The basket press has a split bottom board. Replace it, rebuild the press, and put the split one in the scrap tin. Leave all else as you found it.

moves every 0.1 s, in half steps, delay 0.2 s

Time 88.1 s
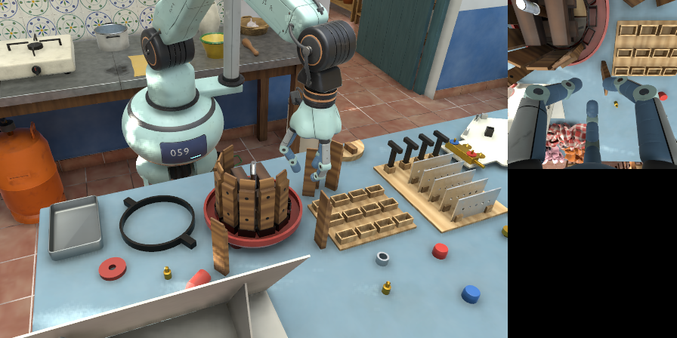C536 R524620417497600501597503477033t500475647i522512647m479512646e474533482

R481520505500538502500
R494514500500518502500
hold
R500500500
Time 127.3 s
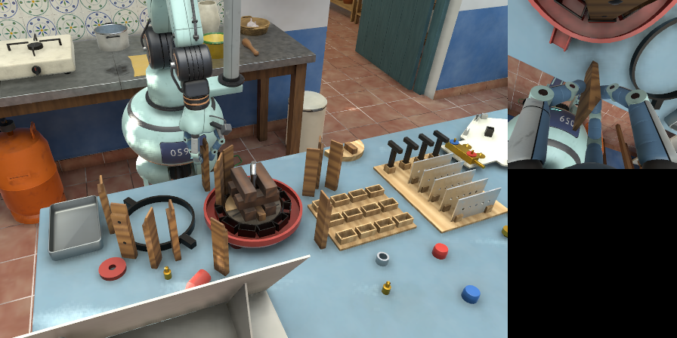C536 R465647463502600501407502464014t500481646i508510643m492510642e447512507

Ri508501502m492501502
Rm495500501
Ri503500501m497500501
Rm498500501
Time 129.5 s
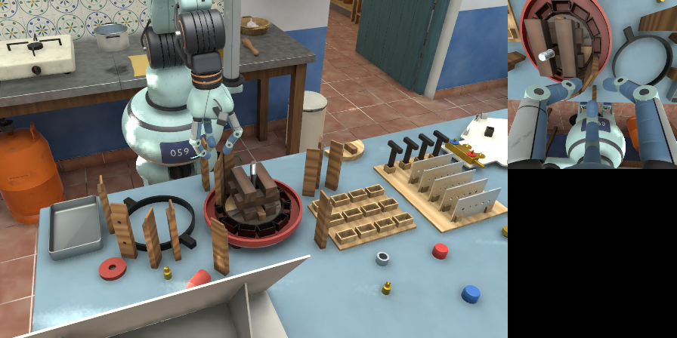C536 R476622436504600499401505515033t500476647i521513647m479512647e447512505

R500540500
R500548498
R500550500
R500548502
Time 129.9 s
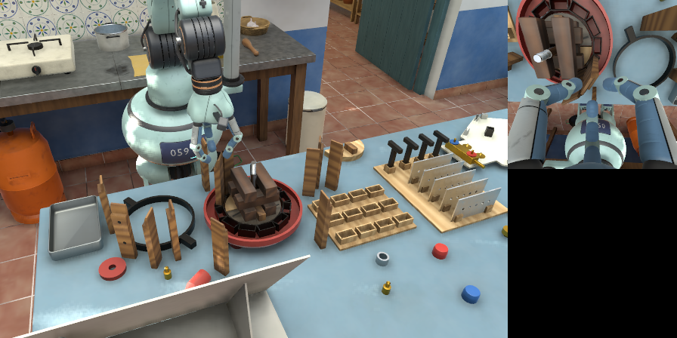C536 R476626436505600499401505515033t500476647i521513647m479512647e448513503

R500540500
R500524500
hold
hold
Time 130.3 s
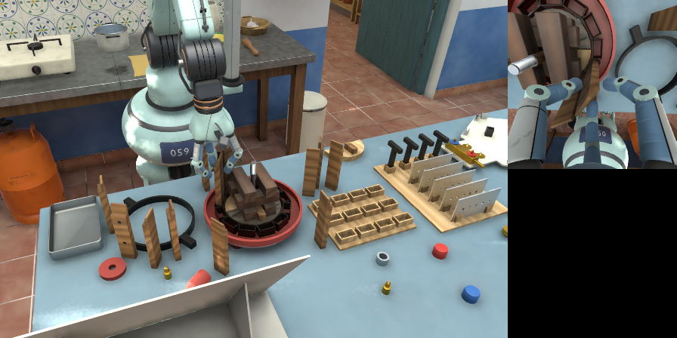C536 R476636436505600499401505515033t500476647i521513647m479512647e450516498

Rt500506500i496497500m504498500
hold
Rt500506500i496497500m504498500
Rt500506500i495497500m504498500
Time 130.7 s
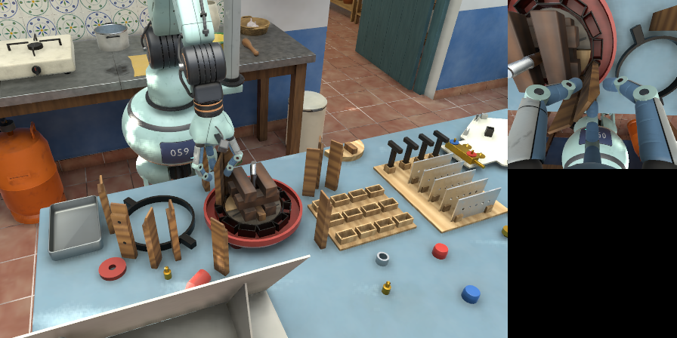C536 R476637436505600499401505515032t500476647i521512647m479512647e450516497

Rt500506500i495497500m504498500
Rt500501500i499500500m504497500
Rt500513493i485491491m515490491
Rt500525484i472482478m528482478
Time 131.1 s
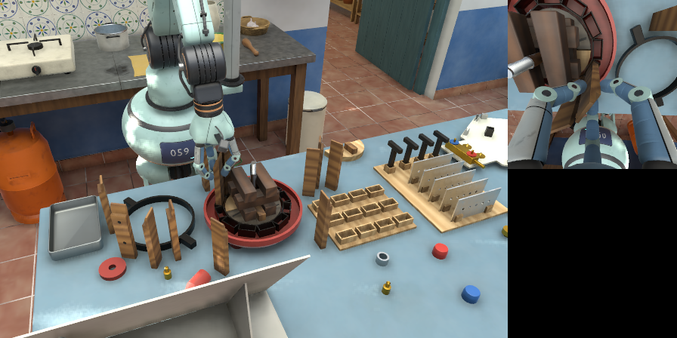C536 R476637436505600499401505515022t500482647i517510647m483510647e450516497

Rt500534476i464477466m535478466
Rt500533476i474479474m526479474
R500496500t500533476i473479473m527479473
R500482500t500532477
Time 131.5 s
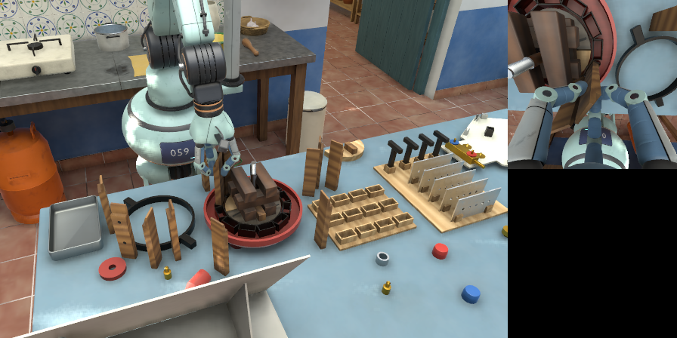C536 R476637436505600499401505515008t500485646i505509642m494509642e450516497

R500468500t500532478
R496460501
R488458503
R467466507
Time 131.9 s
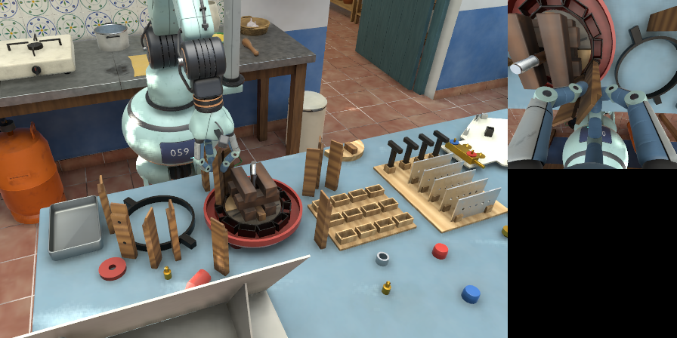C536 R476634436505600499401505515008t500485646i505509642m494509642e450515499

R445480512
R442504531
R448526555500500502500
R457548567501500504500
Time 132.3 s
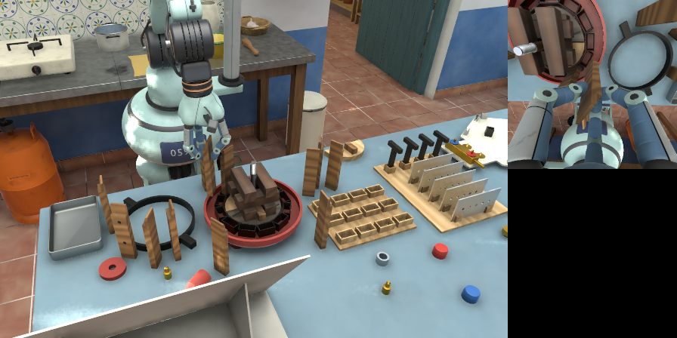C536 R471627437505600499401505515008t500485646i505509642m494509642e446512505

R467558564501500504500
R478554545
R489542523500500502500
R496522507
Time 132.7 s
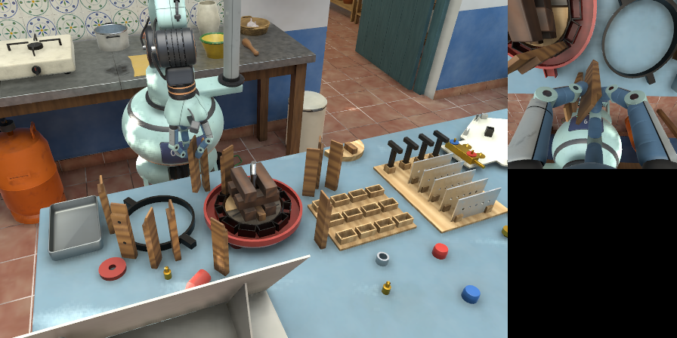C536 R460636451504600499401504515008t500485646i505509642m494509642e444511510

R500506502
hold
R500500500
hold
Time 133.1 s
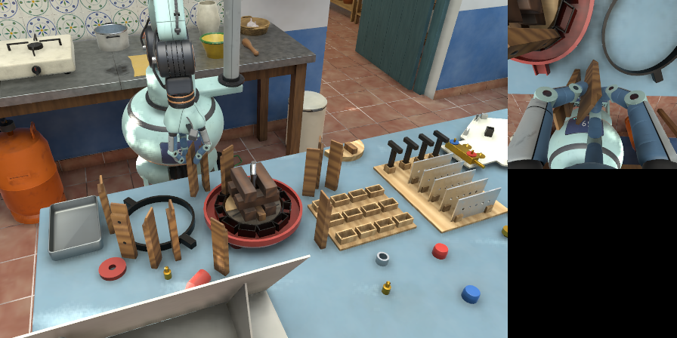C536 R459641454503600499401503515008t500485646i505509642m494509642e444511508

R500508500
R500516500500498500500
R502518500
R502514500500498500500
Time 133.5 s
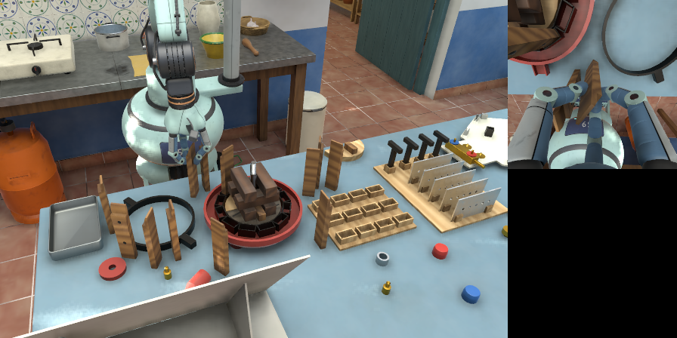C536 R459643454503600500401503515008t500485646i505509642m494509642e444511507

R500508500
hold
hold
Rt500525485i479483481m522483481
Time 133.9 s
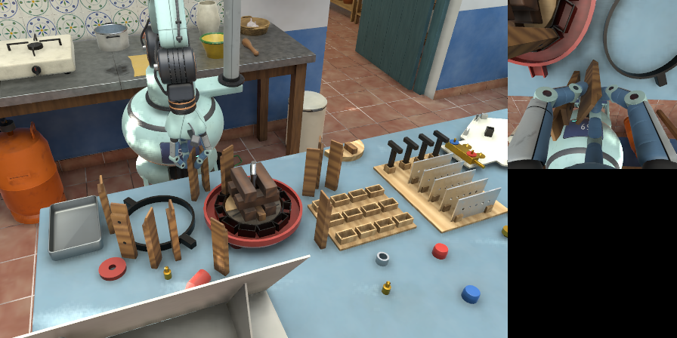C536 R459645454503600500401503514008t500485646i505509642m494509642e445512504

Rt500509496i492494495m508494495
Rt500499500i501500500m499500500
Rt500497500i503502500m497501500
R500502500t500495499i504502500m496502500
Rt500493500i509502502m492502502
Rt500493500i511502503m489502503
Rt500496501i510501504m490501504
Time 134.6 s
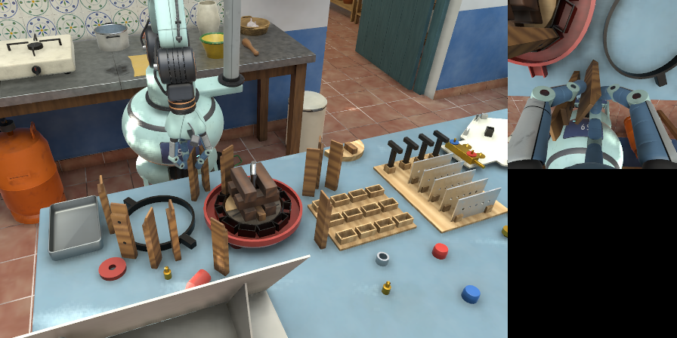C536 R459645454503600500401503514014t500482646i507511642m492510642e445512504

Ri507501502
Rm496500501
Ri503500501
hold
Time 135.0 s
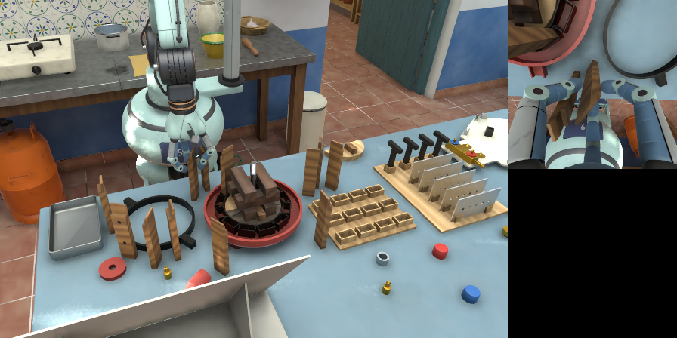C536 R459645454503600500401503514030t500475647i518512646m481512646e445513504

hold
R500476500
R500448500m499501501
R500426502500504500500
R508418498500512500500
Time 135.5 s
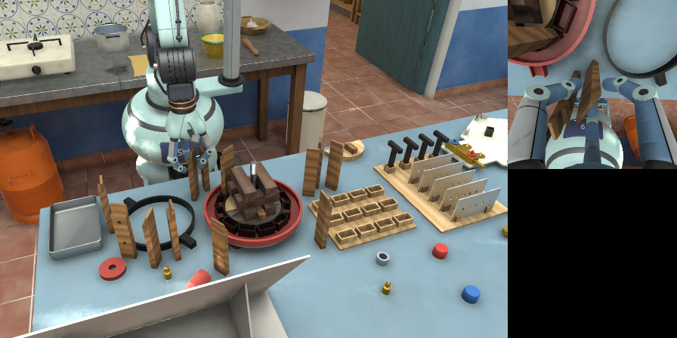C536 R459643453503600500401503514033t500475647i521512647m479512646e445512506

R538420488500528500500
R570428476500546498500
R587450469500552498500
R587472469501550496500
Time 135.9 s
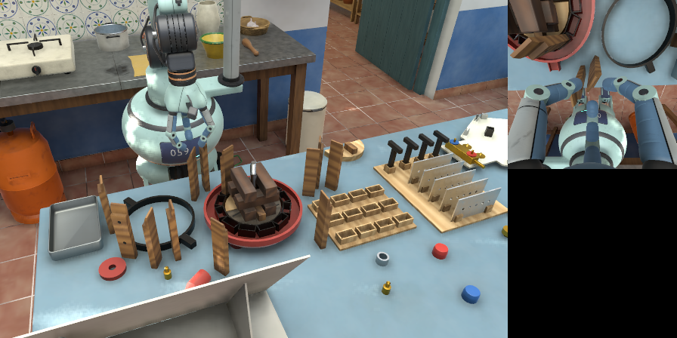C536 R462626453503600498403503525034t500475647i521512647m478513647e442508518

R561502480501540496500
R532520490500530498500
R512518497500516498500
R504506499
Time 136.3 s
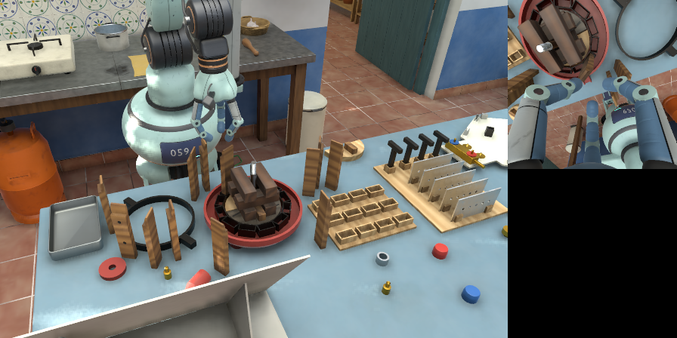C536 R478619447503600497416504554034t500475647i521512647m478513647e445510514

hold
hold
R500516500
R500534500
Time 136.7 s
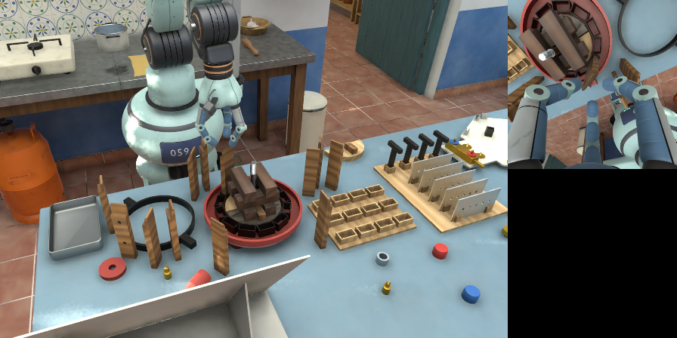C536 R481622446504600497422505563034t500475647i521512647m478513647e446510512

R500542500
R500542500
R500540500
R500534500t500505500i495497500m505497500
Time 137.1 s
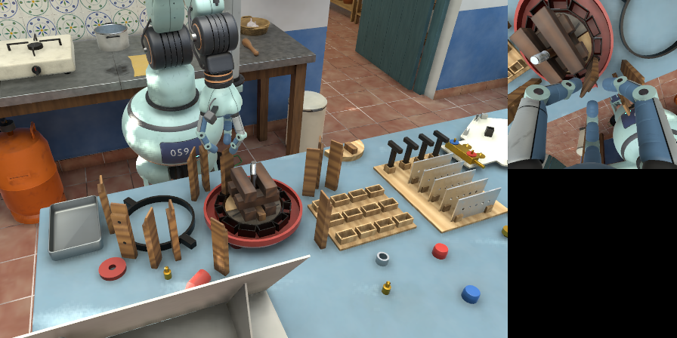C536 R481628446504600497422505563034t500475647i521512647m478513647e448511509

R500520500
Rt500505500m505497500
Rt500505500i495497500m506497500
Rt500505500i495497500m505497500
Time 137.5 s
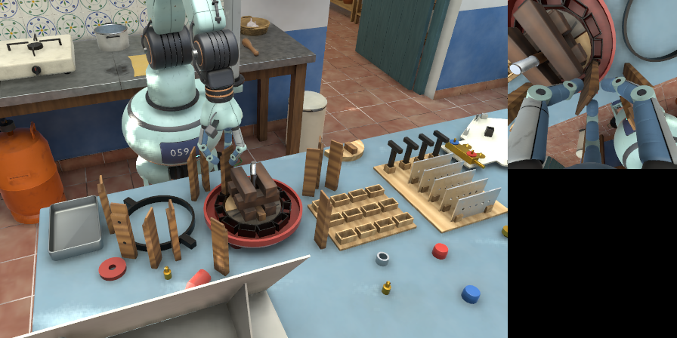C536 R481635446504600497422505563027t500479647i518511647m481511647e450513505

Rt500501500i495497500m506497500
Ri500500499m506496499
Rm506495499
R500498500m506495499
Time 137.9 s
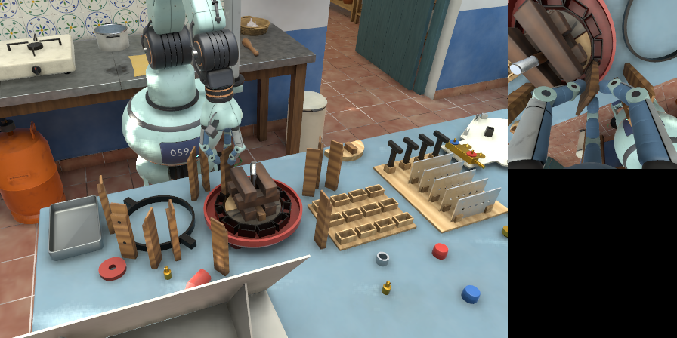C536 R481635446504600497422505563019t500482648i514509648m486509648e450513505

R500482500t500509496i491494496m509494495
R498462500t500523488i475485484m523486482
R497450505t500533479i464479470m533479467
R495444505t500534477i467479468m532477465
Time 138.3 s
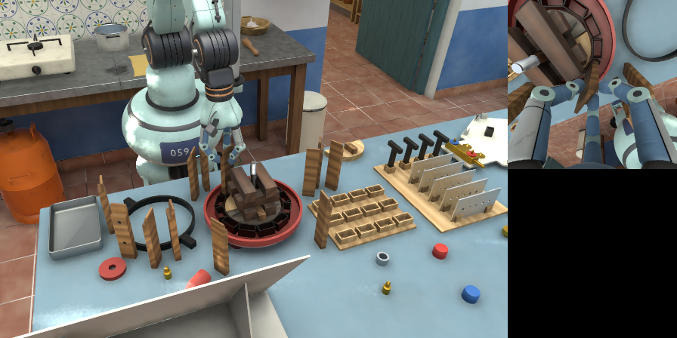C536 R481633446504600497422505563015t500480647i514508646m491507648e449512506

R495426503m531478466
R495408503
R497390503
R505382503500498500500
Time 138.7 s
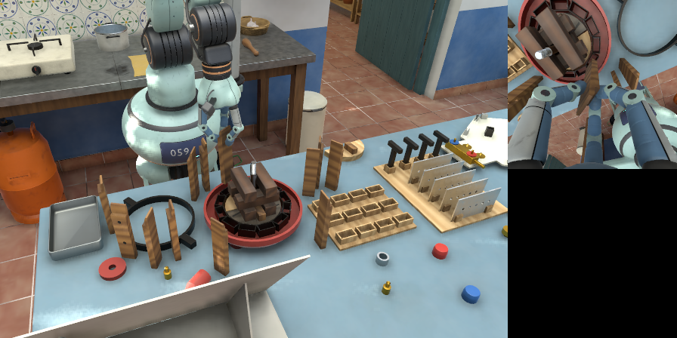C536 R480623447504600497422505563007t500483646i506507643m496507644e445510514

R537406509500492502500
R572440516502484501500
R603478523502476501500
R619504529502472501500
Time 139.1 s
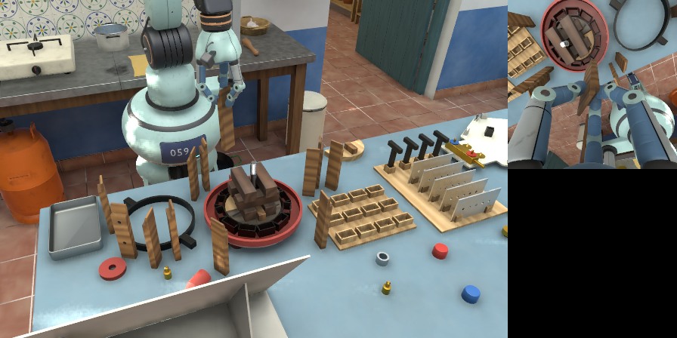C536 R482597448504600496421505561007t500484646i506507643m496507644e441508523

R626512532500470500500
R628514533500470500500
R628514533502470500500
R630514533501470498500
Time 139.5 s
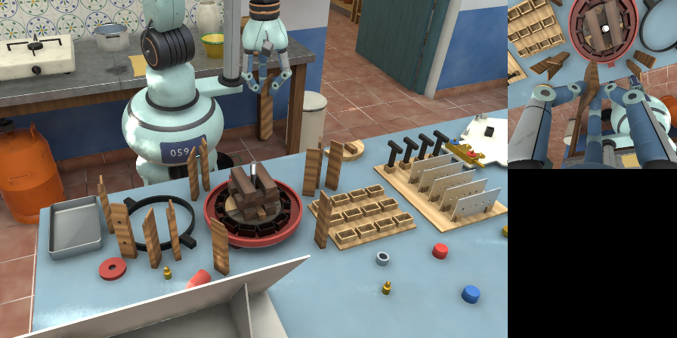C536 R507595454503600497410504544007t500484646i506507643m496507644e447509516

R630514533501472498500
R630514533501470498500
R630514533500470498500
R628518533500470500500
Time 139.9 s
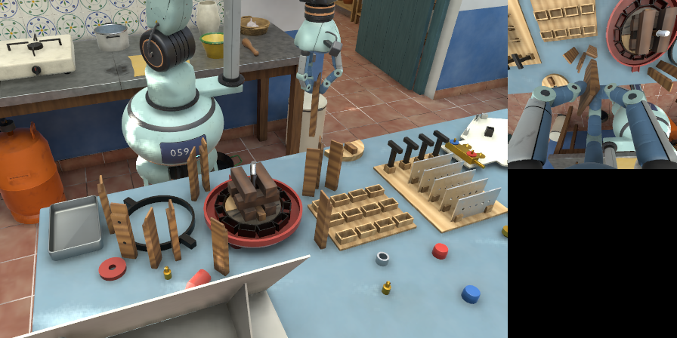C536 R535598461502600498403503523007t500484646i506507643m496507644e463515509

R620536531502468500500
R608560526501464498500
R579592519501464498500
R546616511500466498500
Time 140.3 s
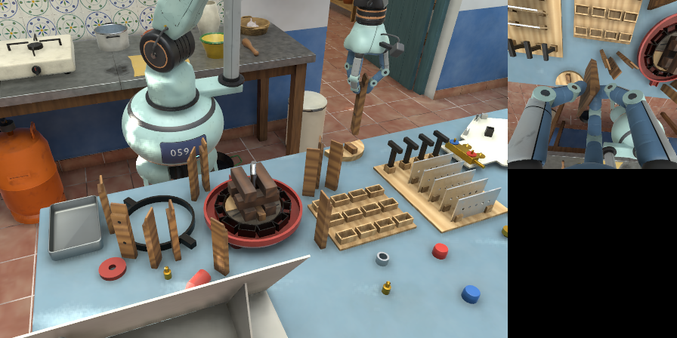C536 R562602468502600499400502500007t500484646i506507643m496507644e483525505

R519622503500468498500
R504616501501472498500
R500592498501480498500
R500564498500486498500
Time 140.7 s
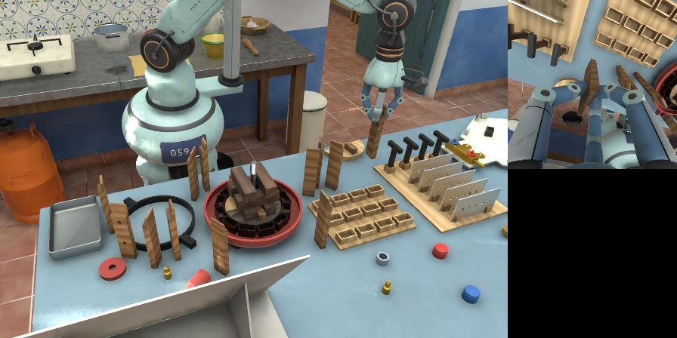C536 R573624471502600500403502474007t500484646i506507643m496507644e495536502

R498532500
R498510500500498500500
hold
hold
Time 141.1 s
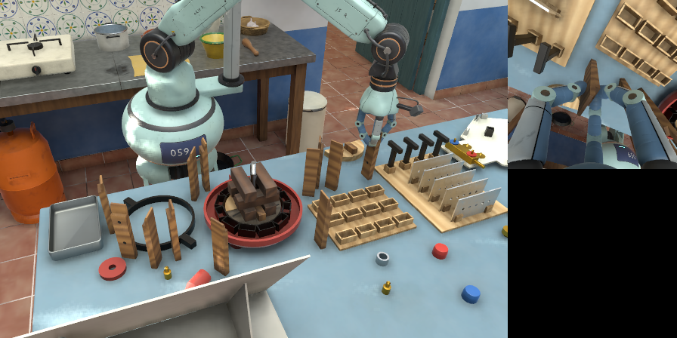C536 R573639471502600501407502464007t500484646i506507643m496507644e499540500

R500514500498504500500
R500524500496506499500
R502518500
hold
